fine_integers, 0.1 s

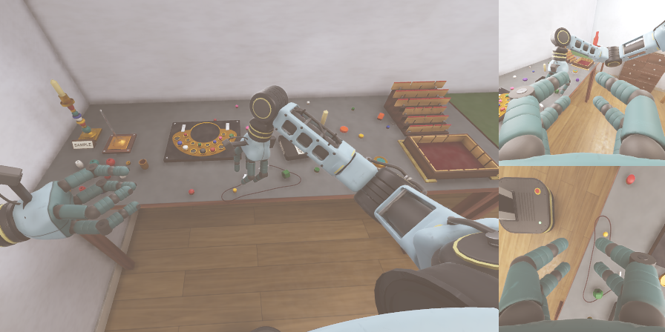R 505 -181 175, -1 26 -97, 100 3 -1, 32, tips 19 -24 131, 19 24 131, -19 24 131, -19 -24 131. L 401 73 375, 5 -100 -7, -99 -6 12, 32, tips 19 24 131, 19 -24 131, -19 -24 131, -19 24 131. Base. Head -23 50. Camera 125 -30 688, 60 -25 -76, -39 -92 0
50537,-18118,17499,-20420,-21129,-2622,3238,1858,-2423,13090,1857,2436,13098,-1857,2438,13097,-1857,-2441,13098,40085,7347,37513,13572,-11379,11268,3175,1858,2424,13061,1857,-2370,13118,-1857,-2370,13118,-1857,2370,13118,0,0,0,-3964,8650

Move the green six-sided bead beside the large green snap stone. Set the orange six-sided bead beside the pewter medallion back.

50525,-18021,17516,-20428,-21121,-2631,3194,1858,-2372,13049,1857,2387,13176,-1857,2387,13176,-1857,-2387,13176,40062,7465,37518,13567,-11387,11277,3218,1858,2431,13034,1857,-2431,13150,-1857,-2431,13150,-1857,2431,13150,47,-302,-1,-3964,8650
